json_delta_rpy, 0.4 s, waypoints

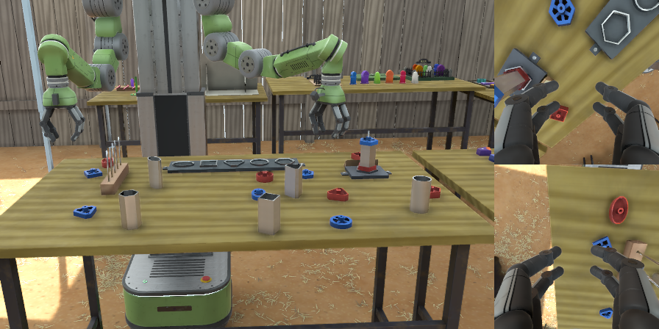R 468 -256 125, 1 -1 -100, -7 100 -1, 44, tips 18 -30 147, 18 30 147, -18 30 147, -18 -30 147. L 422 561 109, 0 -1 -100, -76 -65 1, 55, tips 18 36 146, 18 -35 147, -18 -35 147, -18 35 147. Base. Camera 1885 261 478, -95 2 -31, 3 100 -2

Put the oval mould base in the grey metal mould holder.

{"right": {"position": {"x": -77.3, "y": 95.2, "z": -64.9}, "rotation": {"roll": 0.2, "pitch": 0.4, "yaw": 1.4}, "thumb": {"thumb_x": 0.0, "thumb_y": 0.1, "thumb_z": -0.2}, "index": {"index_x": 0.0, "index_y": 0.8, "index_z": 0.1}, "middle": {"middle_x": 0.0, "middle_y": 0.8, "middle_z": 0.1}, "ring": {"ring_x": 0.0, "ring_y": -0.8, "ring_z": 0.1}}, "left": {"position": {"x": -35.8, "y": 115.2, "z": -52.3}, "rotation": {"roll": 0.5, "pitch": -0.1, "yaw": -18.0}, "thumb": {"thumb_x": 0.0, "thumb_y": 0.3, "thumb_z": 0.0}, "index": {"index_x": 0.0, "index_y": -0.6, "index_z": 0.0}, "middle": {"middle_x": 0.0, "middle_y": -0.5, "middle_z": 0.0}, "ring": {"ring_x": 0.0, "ring_y": 0.6, "ring_z": 0.0}}, "base": {"forward": 0.1, "left": -0.1, "turn_left": 0.0}}
